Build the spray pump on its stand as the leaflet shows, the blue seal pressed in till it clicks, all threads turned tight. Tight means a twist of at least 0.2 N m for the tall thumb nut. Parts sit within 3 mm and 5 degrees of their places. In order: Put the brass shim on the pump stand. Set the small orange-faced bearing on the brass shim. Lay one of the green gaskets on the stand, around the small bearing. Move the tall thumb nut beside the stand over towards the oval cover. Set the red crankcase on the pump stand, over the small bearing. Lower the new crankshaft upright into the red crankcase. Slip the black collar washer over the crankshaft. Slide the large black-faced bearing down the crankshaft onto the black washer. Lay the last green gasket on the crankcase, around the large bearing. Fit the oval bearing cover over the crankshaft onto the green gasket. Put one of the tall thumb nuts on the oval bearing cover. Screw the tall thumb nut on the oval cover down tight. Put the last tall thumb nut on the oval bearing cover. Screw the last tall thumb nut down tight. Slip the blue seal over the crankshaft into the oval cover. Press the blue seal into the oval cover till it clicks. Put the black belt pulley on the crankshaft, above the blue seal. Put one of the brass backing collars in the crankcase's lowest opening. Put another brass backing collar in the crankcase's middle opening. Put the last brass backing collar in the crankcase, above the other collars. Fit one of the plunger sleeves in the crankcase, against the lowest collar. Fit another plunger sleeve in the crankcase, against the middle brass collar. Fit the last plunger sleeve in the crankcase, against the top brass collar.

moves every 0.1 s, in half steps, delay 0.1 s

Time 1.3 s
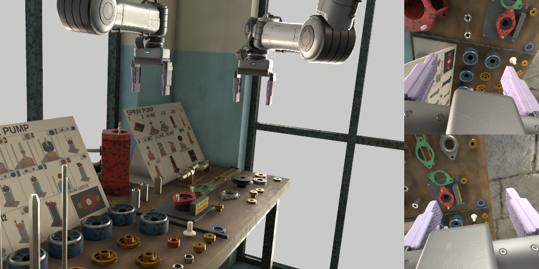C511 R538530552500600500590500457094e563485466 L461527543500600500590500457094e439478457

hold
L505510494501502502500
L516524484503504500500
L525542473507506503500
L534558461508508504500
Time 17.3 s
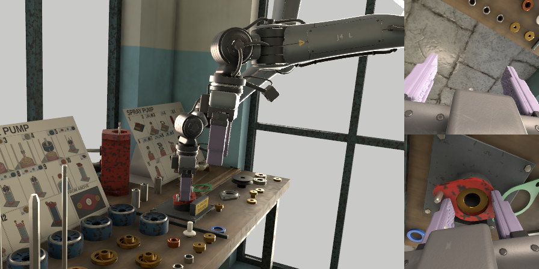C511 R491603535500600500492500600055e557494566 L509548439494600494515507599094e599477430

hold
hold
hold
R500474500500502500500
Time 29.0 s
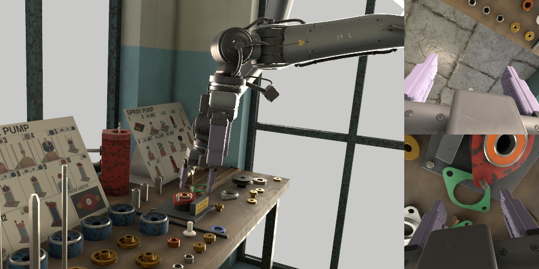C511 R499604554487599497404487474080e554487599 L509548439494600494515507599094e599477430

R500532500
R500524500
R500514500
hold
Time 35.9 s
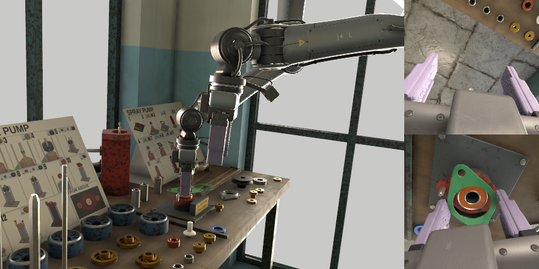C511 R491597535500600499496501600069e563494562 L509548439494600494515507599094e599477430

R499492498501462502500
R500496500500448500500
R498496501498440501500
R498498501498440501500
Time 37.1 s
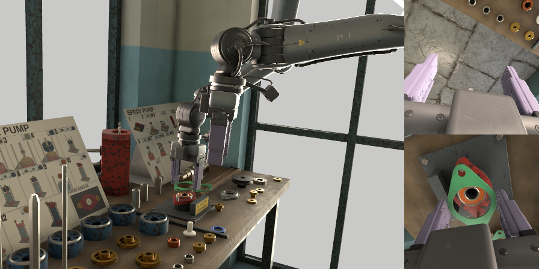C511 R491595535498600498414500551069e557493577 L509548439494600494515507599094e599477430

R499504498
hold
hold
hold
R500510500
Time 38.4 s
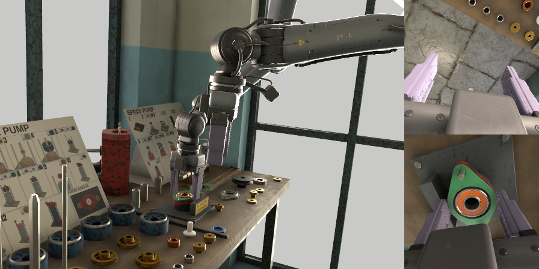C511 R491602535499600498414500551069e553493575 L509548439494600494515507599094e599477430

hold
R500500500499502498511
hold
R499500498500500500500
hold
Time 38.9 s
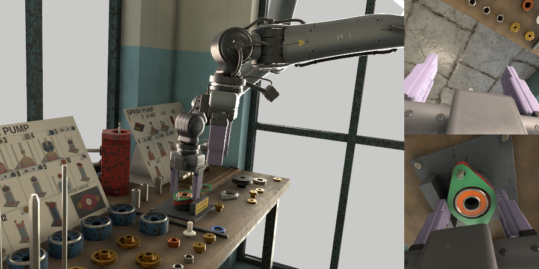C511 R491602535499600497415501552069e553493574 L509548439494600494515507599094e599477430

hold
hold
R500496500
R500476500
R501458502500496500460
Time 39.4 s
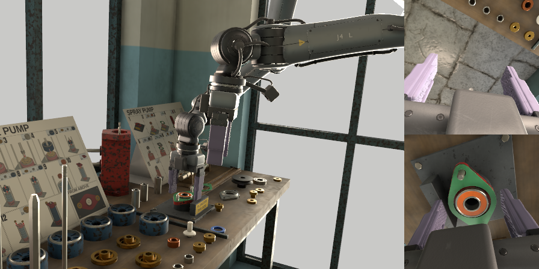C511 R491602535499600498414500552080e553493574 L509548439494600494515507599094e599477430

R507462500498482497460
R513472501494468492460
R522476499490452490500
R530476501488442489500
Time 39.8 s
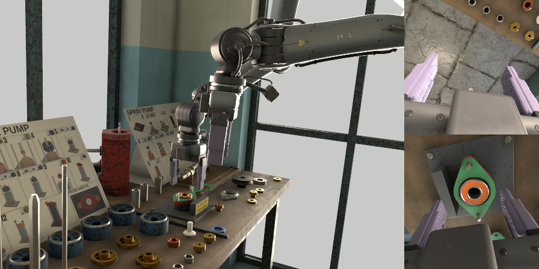C511 R493594535502600496408504540080e557493577 L509548439494600494515507599094e599477430

R537478501486438490469
R540482501487438492500
R541490503487438495500
R543494502485438496500
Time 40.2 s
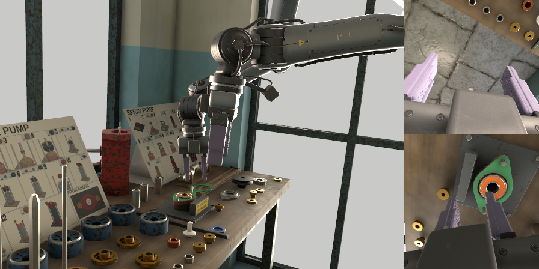C511 R501589535513599489401512488035e557492582 L509548439494600494515507599094e599477430

R544500503486438498500
R544506503488438501500
R544514503491438504500
R541520503490438507500
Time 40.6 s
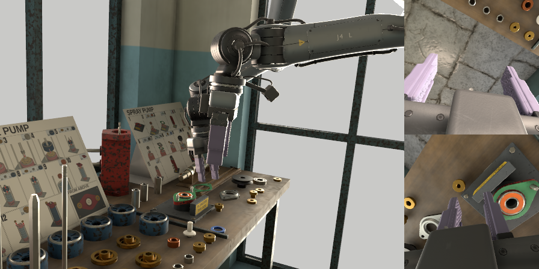C511 R510589536519597487415510448035e556491587 L509548439494600494515507599094e599477430

R537528503493440510500
R531532505495446511500
R522532504499460508500
R510528503499476506500
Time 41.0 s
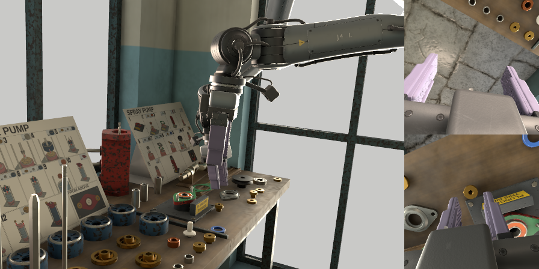C511 R518595536518598491447501415035e553489593 L509548439494600494515507599094e599477430

R503516500500488503500
hold
R500500500
hold
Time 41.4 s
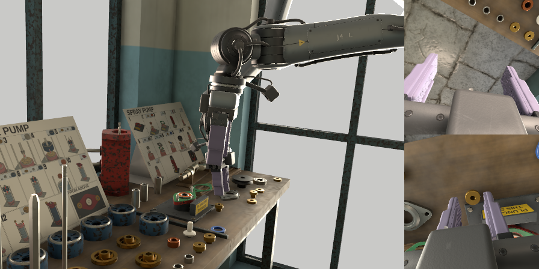C511 R520598537516598492457500409035e551489593 L509548439494600494515507599094e599477430

R500506500
R502530499
R502552499
R500552500
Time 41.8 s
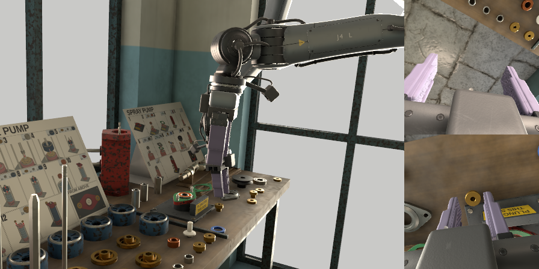C511 R520601537516598492457500410035e550489592 L509548439494600494515507599094e599477430

R500538500
R500518500
hold
R501500502
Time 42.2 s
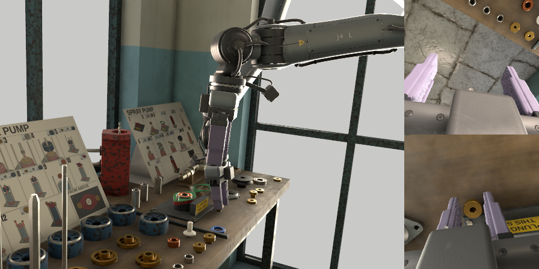C511 R520610537516598492457500410035e547490587 L509548439494600494515507599094e599477430

R501500502500502500486
hold
hold
hold
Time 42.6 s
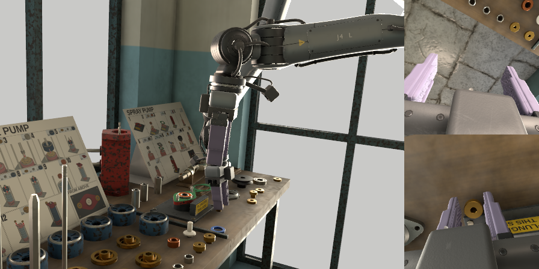C511 R520610537516598492456500410035e548490587 L509548439494600494515507599094e599477430

hold
hold
R500500500500498500493
hold
R499500498500500500504
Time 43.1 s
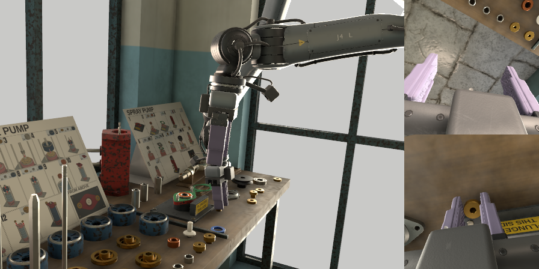C511 R520610537516598492457500410026e548490587 L509548439494600494515507599094e599477430

hold
hold
R500500500
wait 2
R503482505e518498515
R512462514
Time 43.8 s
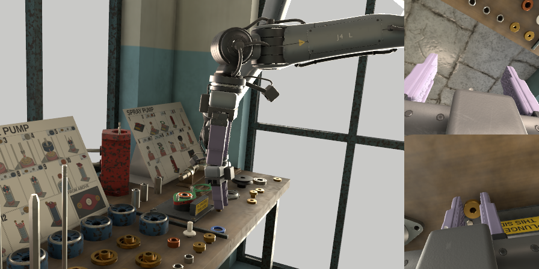C511 R520610537516598492457500410026e547490587 L509548439494600494515507599094e599477430

R532458539
R553462561
R565478574
R565496574
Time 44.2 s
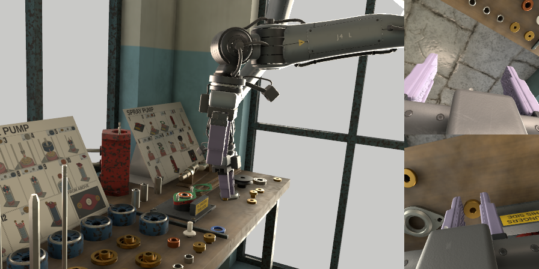C511 R527601544516598492457500410026e556487599 L509548439494600494515507599094e599477431

R546512555
R527520532
R512516514
hold
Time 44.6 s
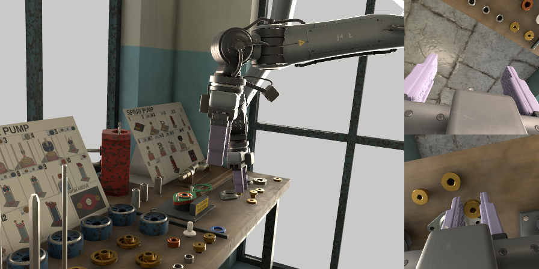C511 R537603557516598492457500410026e562483608 L509548439494600494515507599094e599477430

hold
hold
hold
hold
R499516498
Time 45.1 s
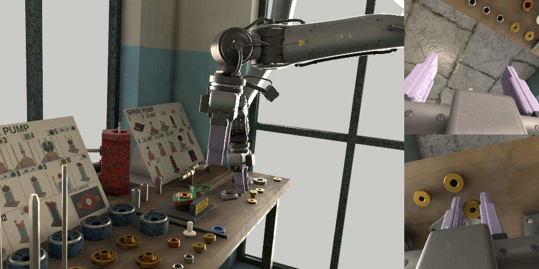C511 R538604557516598492457500410026e562483608 L509548439494600494515507599094e599477430

R500532497500502500500
R500532497
R500520500
R500510503
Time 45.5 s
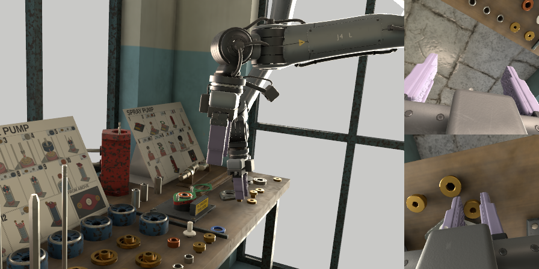C511 R538609557516598492456500410026e561485604 L509548439494600494515507599094e599477430

hold
hold
R501502502502500499510
R501502502502500499509
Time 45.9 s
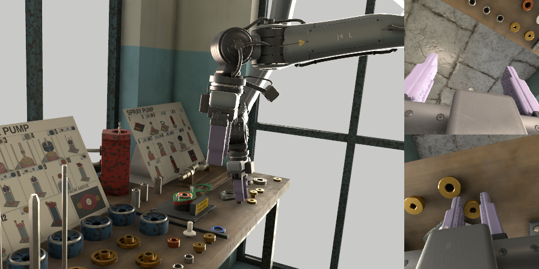C511 R538610557516598492456500410026e561485604 L509548439494600494515507599094e599477430

hold
hold
hold
hold
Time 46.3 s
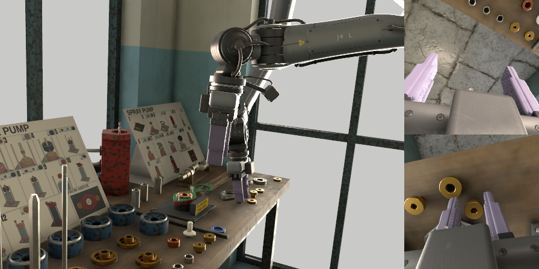C511 R538610557516598493456501410035e560485603 L509548439494600494515507599094e599477430

R499494498
R497468500501502502500
R498442501501508502540
R491438501503526500540
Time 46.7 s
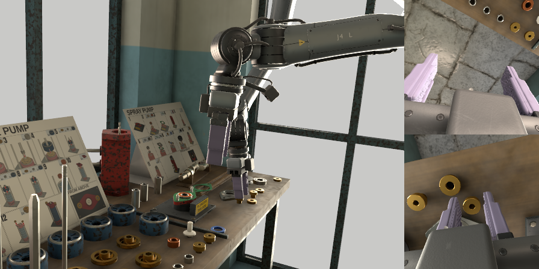C511 R537605557515599493455501411035e561484605 L509548439494600494515507599094e599477430

R479444498504544502540
R468444493504556502540
R459440494504562502540e537494501
R451440496504564502540
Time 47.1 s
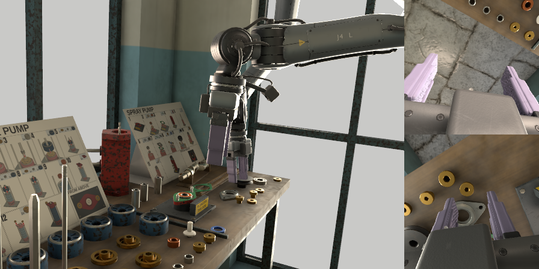C511 R532592556511599491427502432052e568480611 L509548439494600494515507599094e599477430

R448444495504564502535
R443446496504564502500
R442448497501564502500
R439450497501564502500
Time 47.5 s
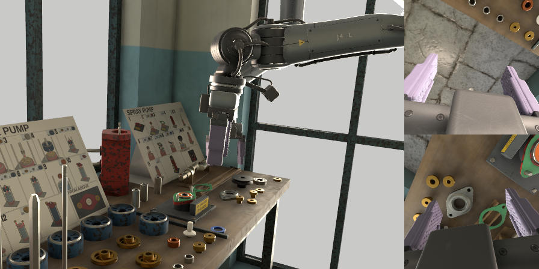C511 R520579555505599490403502475094e574481608 L509548439494600494515507599094e599477431

R437452498501566502500
R433454498500566503500e511524446
R434456500500564503500e507526437
R434458500498564501500
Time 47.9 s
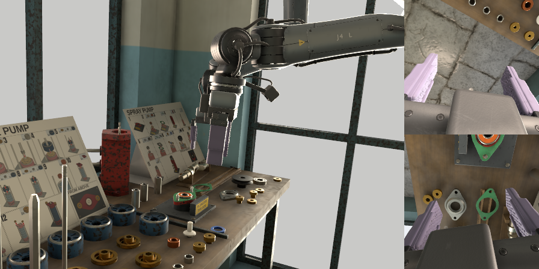C511 R506569555497599489403500524094e577485599 L509548439494600494515507599094e599477430

R431460502498564501500
R429462504498564501500
R432462504497564502500
R430464505497564502500
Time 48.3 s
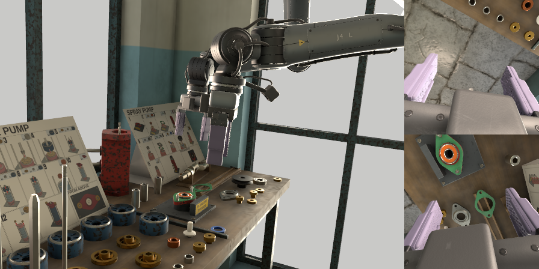C511 R491560556491599490426500568094e575491582 L509548439494600494515507599094e599477430

R429466506497564500500
R429468506497564500500
R430472508496564501500
R432474511494564499500
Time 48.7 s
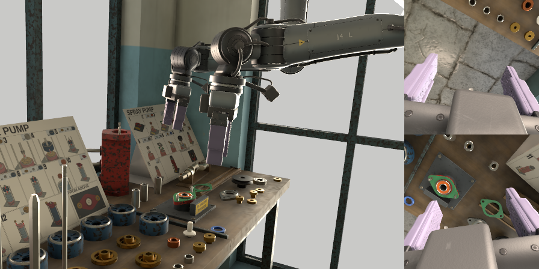C511 R475553557487599493468503595094e567493568 L509548439494600494515507599094e599477430

R429476511496562498500
R430478508496562498500
R432482514496564498500
R434486515495564496500
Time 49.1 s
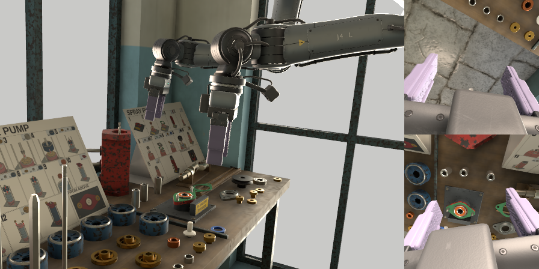C511 R460548560486599496516507598094e556494564 L509548439494600494515507599094e599477430

R433488513497564495500
R436492513495564493500
R438496517495562493500
R442502514497562492500
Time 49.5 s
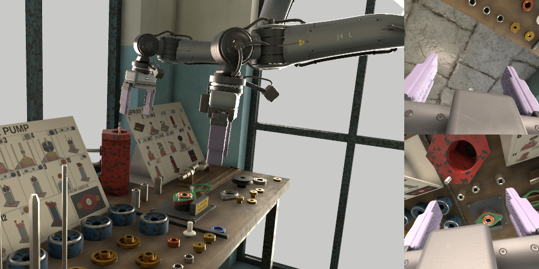C511 R445546563489599498562508578094e542492565 L509548439494600494515507599094e599477430

R446508514497564492500
R453516513499562491500
R462524512499558491500
R474528508499548491500
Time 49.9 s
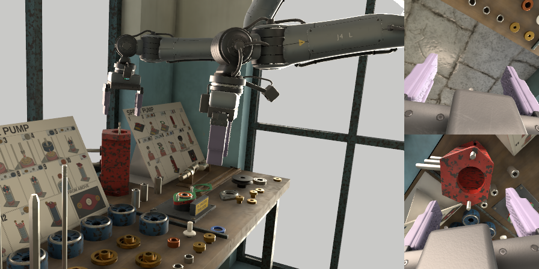C511 R434548566496600500591504541094e528488567 L509548439494600494515507599094e599477430

R488530504500534493500
R496520501500518497500
hold
hold
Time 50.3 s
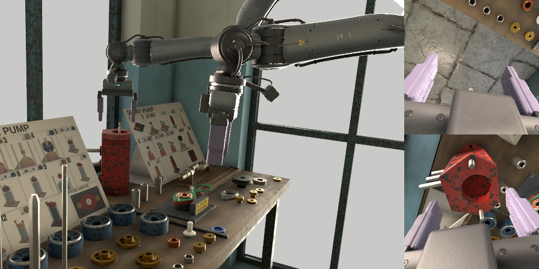C511 R431553567500600500598500519094e521484566 L509548439494600494515507599094e599477430

hold
R501524502500498500500
R502546503
R501550502
R498544501
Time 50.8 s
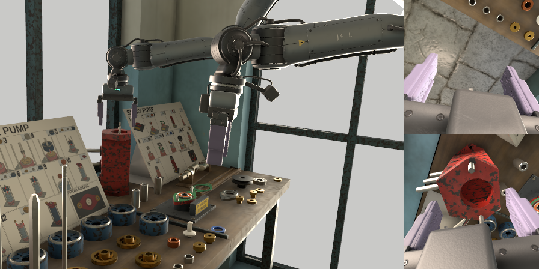C511 R432558567500600500598500520094e520484567 L509548439494600494515507599094e599477430

R497534500
R503530500
R500512500
hold
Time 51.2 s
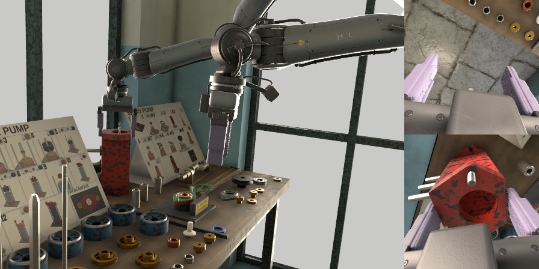C511 R431567567500600500598500520094e517482567 L509548439494600494515507599094e599477430

R500500500
R500500500500500500460
R500500500500500500460
R500500500500500500460
R502500499500500500460
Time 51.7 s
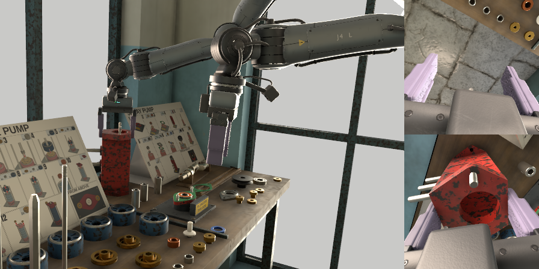C511 R431567567500600500598500520091e517482567 L509548439494600494515507599094e599477430

R502500499500500500490
R502500499500498500490
R502500499500498500490
hold
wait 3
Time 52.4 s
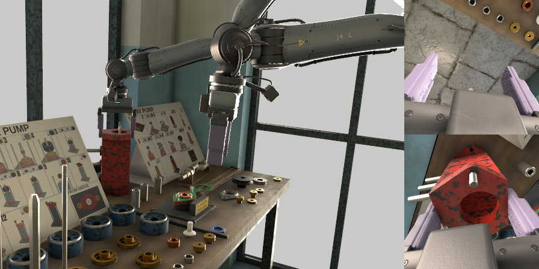C511 R431567567500600500598500521091e517482567 L509548439494600494515507599094e599477430

hold
hold
hold
R504460499
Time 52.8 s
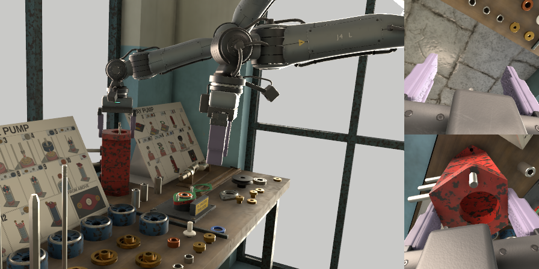C511 R431567567500600500598500521091e517482567 L509548439494600494515507599094e599477430

R511418495498498501500
R518390485499488506500
R535380473500476507500
R561400462502464506500
